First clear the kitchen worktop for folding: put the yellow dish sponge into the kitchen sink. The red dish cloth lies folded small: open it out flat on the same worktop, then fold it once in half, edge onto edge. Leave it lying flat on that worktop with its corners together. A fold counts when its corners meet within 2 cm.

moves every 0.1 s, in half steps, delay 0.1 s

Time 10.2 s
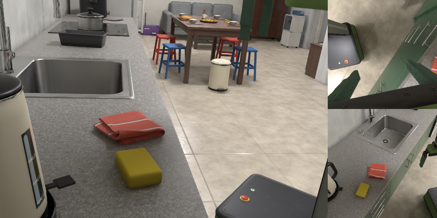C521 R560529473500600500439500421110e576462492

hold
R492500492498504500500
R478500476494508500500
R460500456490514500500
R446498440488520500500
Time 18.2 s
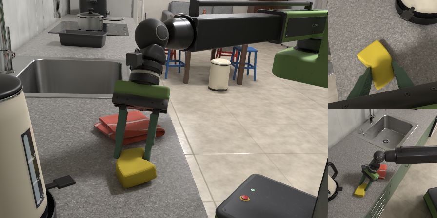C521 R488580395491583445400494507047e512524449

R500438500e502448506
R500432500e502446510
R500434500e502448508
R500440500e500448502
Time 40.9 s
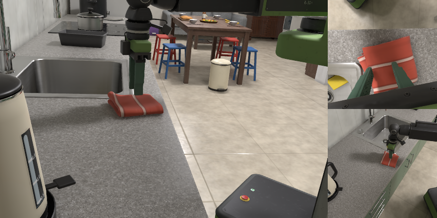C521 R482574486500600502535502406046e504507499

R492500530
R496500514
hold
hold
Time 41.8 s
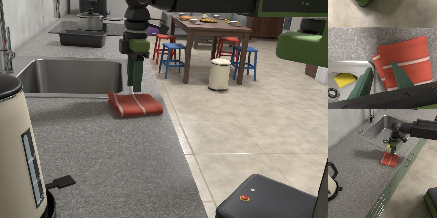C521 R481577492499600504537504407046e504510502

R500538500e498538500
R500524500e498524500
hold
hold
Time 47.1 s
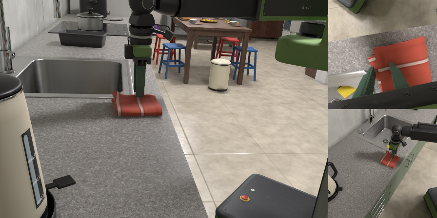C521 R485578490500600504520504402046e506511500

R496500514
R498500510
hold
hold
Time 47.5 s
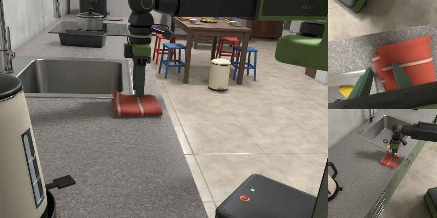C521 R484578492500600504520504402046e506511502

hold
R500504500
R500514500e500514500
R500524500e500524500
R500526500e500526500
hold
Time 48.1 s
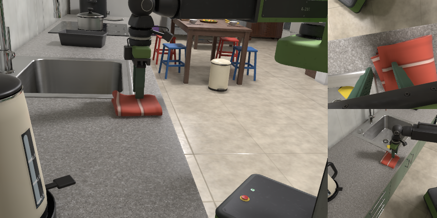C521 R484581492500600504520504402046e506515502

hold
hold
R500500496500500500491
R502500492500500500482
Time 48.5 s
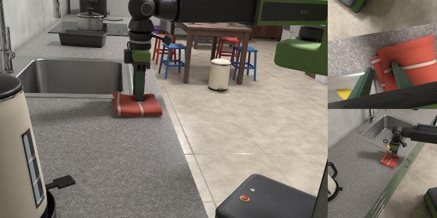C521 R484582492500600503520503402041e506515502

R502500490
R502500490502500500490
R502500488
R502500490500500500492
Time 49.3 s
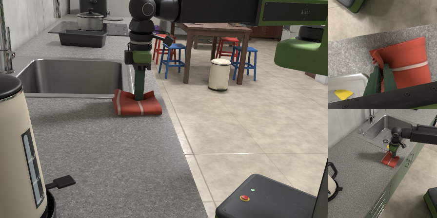C521 R485582488500600504520504402008e507515498

R502500490
hold
hold
hold
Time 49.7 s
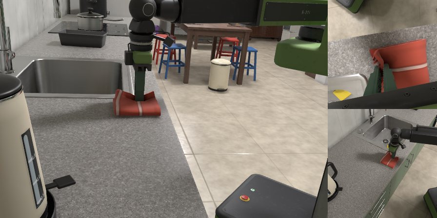C521 R485582487500600504520504402008e507515497

hold
R500496498
R500482498e500482500
R500468498e500468500
R500460500e500460500
R500468500e500468500
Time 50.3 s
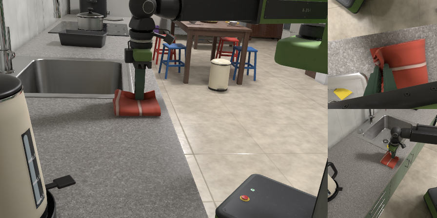C521 R485579487500600504520504402008e507511497

hold
R500496500
hold
hold
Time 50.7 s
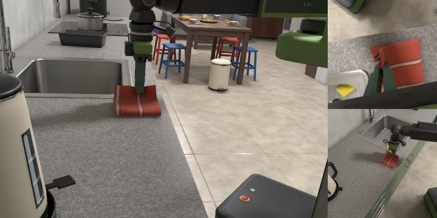C521 R485576487500600504520504402008e507509497

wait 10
R500506500e500506500
R500514500e500514500
R500516500e500516500
hold
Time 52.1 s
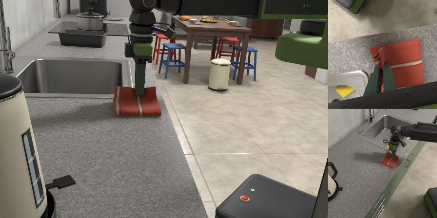C521 R485578487500600504520504402008e507511497

hold
hold
R498500506500500500505
R498500510500500500515
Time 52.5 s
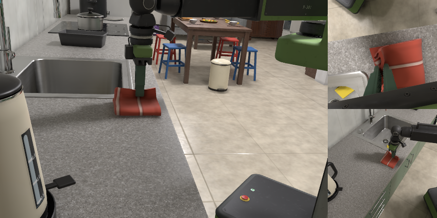C521 R485578487500600504520504402020e507511497

R496500514
R496500514500500500512
R496500514
R498500514500500500511
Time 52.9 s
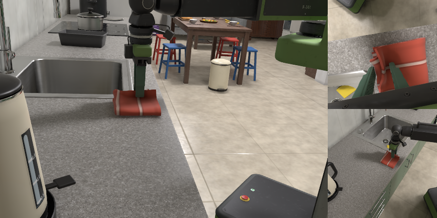C521 R485578490500600504520504402042e506511499

R498500514
R496500514
R496500510
hold
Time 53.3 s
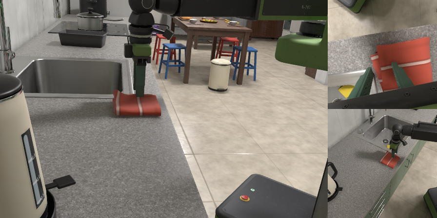C521 R484578492500600504520504402046e506511502

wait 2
R500504500
R500514500e500516500
R500526500e500526500
R500528500e500528500
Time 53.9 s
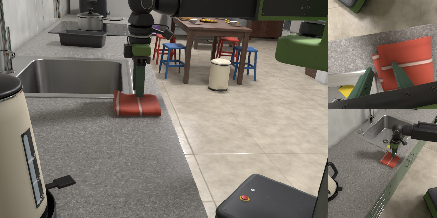C521 R484579492500600504520504402046e506513502

hold
hold
hold
hold
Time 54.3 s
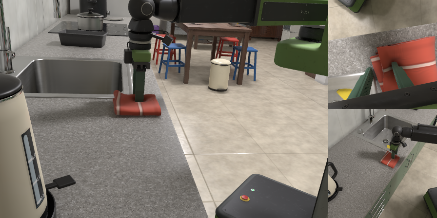C521 R484582492500600503520503402046e506515502

R500500498500500500494
R502500496502500500488
R502500492508500502500
R502498492514500502494
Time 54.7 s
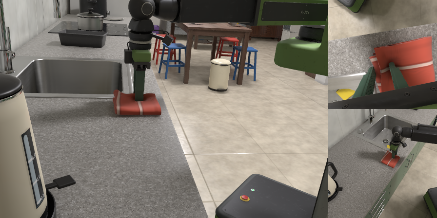C521 R484582491499600505520505402034e506515500

R502498490516500504500
R502496492516500504494
R500496492
R500498492508500502494
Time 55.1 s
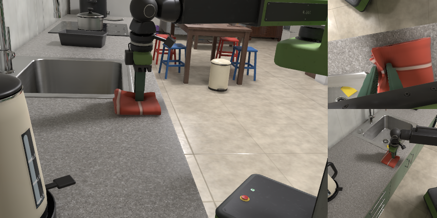C521 R485582490497599513520514403022e508515494

R502498492506500500500
R502498492506500500494
R502498490
R502498490502500500494
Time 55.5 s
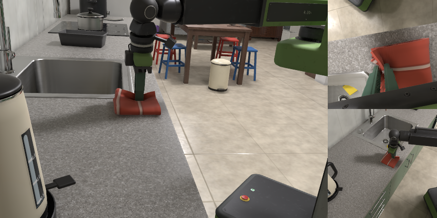C521 R485581488497599517520517403011e508515491

R502500490502500500494
R502500492
hold
hold
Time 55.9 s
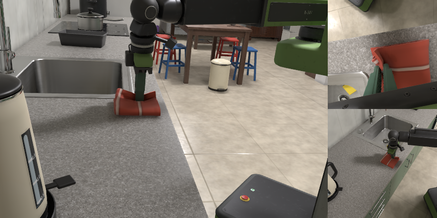C521 R485581487497598518520518404008e508515489

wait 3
R500496498
R500484500e502484502
R500472500e502472502
R500466500e502466502
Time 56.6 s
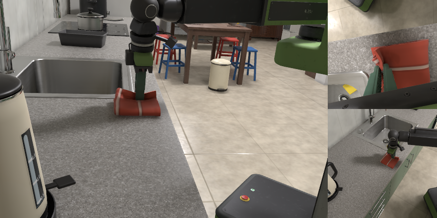C521 R485579487497598518520518404008e508513489

R498474500e502474502
hold
hold
hold
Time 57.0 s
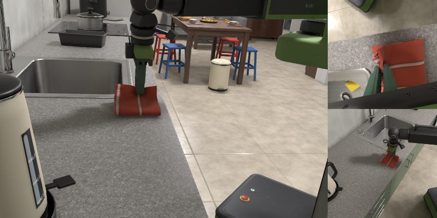C521 R485576487497598517520518404008e508510489

hold
hold
R500504500
R500510500
R500510500
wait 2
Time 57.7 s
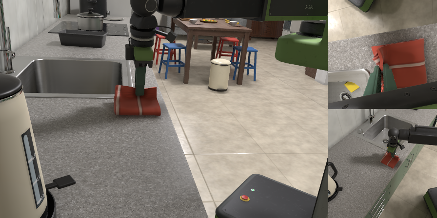C521 R485577487497598517520518404008e508511489

hold
R500502504494500500504
R498504508488500498515
R498504514484500498500
R496504514482500496512
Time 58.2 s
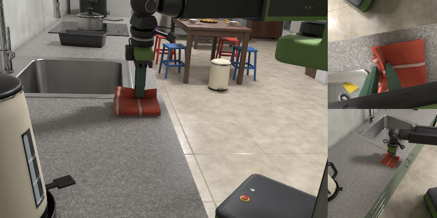C521 R485578487498599513520513403023e508511493

R498504514482500496500
R496502516484500496511
R496500516484500496500
R496500514486500496500
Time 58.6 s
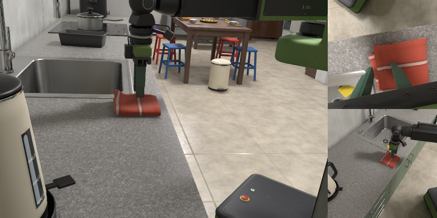C521 R485578490500600502520502402046e506511502

R498500510490500498500
hold
hold
hold
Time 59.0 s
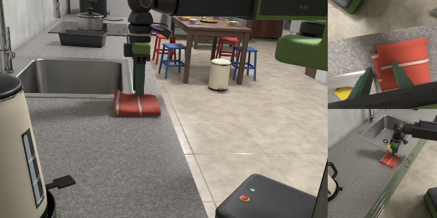C521 R484578492501600497520496402046e506511506

hold
R498510500e500510502
R500522500e500522502
R500530500e500530502
R500524500e500524502
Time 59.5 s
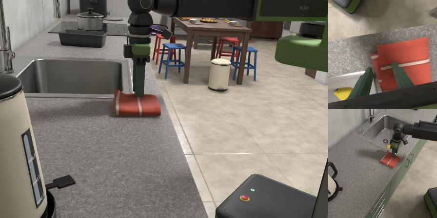C521 R484581492501600497520496402046e506514506

hold
hold
hold
R500500498500500500495
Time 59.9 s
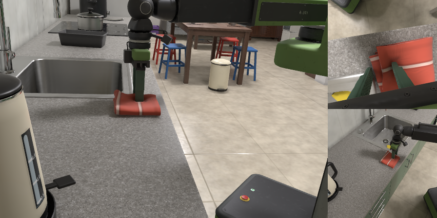C521 R484583492501600496520496402046e505516506

R500500496500500500491
R500500496
R500500496
hold
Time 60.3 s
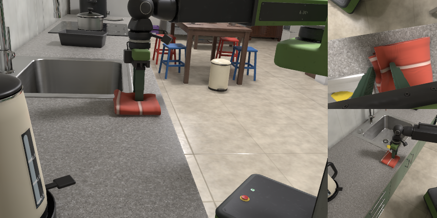C521 R484583491501600496520496402037e505516505

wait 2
R500500498
R500496498
R500492498
R500492500
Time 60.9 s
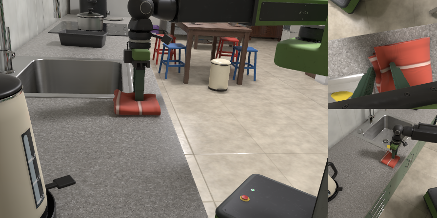C521 R484582491501600496520496402037e506515505

hold
hold
hold
hold
R500500502500500500506
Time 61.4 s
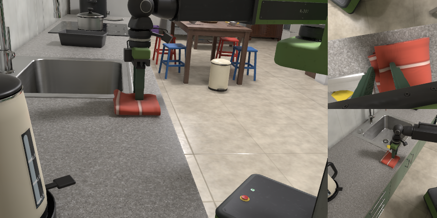C521 R484582491501600496520496402039e506515505

R498500506498500500511
R498500508496500500500
R498498508496500498500
R498500506496500498500
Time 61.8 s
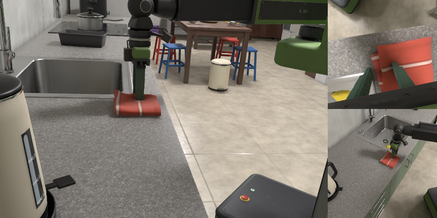C521 R484581492502600494520494402048e505515507

R500500502498500500500
R500500500
hold
hold
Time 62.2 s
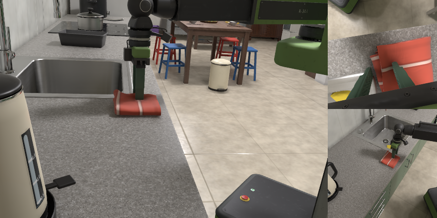C521 R484581492501600494520493402048e505515508

hold
R500504500
R500508500
R500508500
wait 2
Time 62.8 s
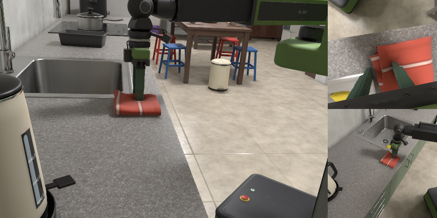C521 R484582492501600494520493402048e505516508

R500502500500500500495
R500502498
R500500496500500500491
R500500494
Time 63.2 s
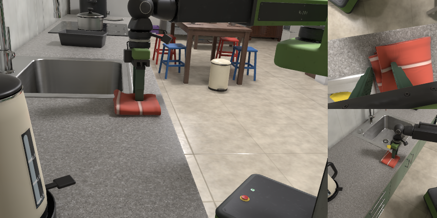C521 R484583492501600493520493402038e505516508

R502500494502500500497
R502502494510500502500
R500500494518500504497
R500500494526500506500
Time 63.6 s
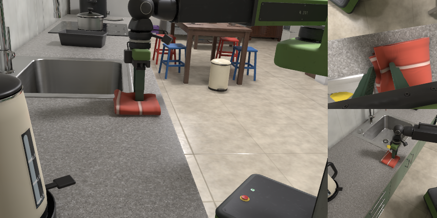C521 R485583491500600500520500402032e506516504

R500498496528500506497
R500496494526500506500
R500494496524500504496
R500494494518500504500
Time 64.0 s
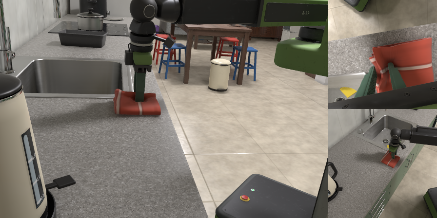C521 R485582490497599514520514403025e508516494

hold
hold
R500498498502500500500
hold
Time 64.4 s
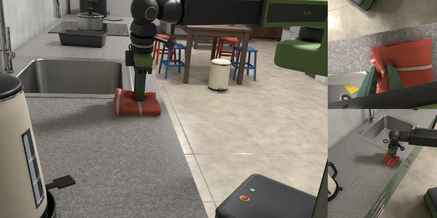C521 R485582489496598518520519404025e508516491

hold
hold
R498500504502500500510
R496500508502500500521
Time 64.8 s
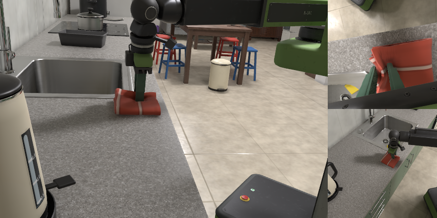C521 R485581489496598519520519404034e508516490

R496500512
R496502514
hold
hold
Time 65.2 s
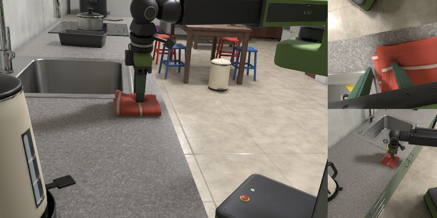C521 R485582491497598518520519404046e508516492

hold
hold
R498494504
R498482504e502482498
R498470504e502470498
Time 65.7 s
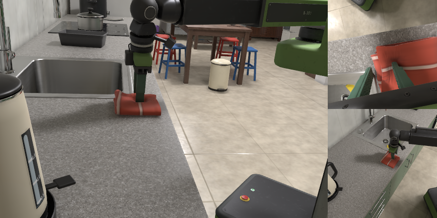C521 R485581491497598518520518404046e508515493

R498462502e502464498
R500470500e502470498
hold
R500496500
